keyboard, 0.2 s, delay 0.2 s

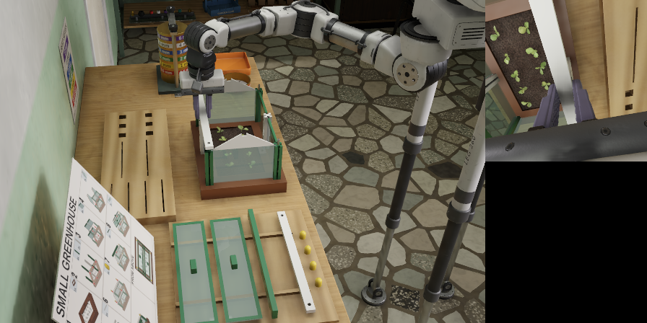R -97 846 1316, -1 100 2, -99 0 -16, 19. Base. Camera 1013, 1 61 79, 100 -1 0

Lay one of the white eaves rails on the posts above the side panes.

> f5 x19
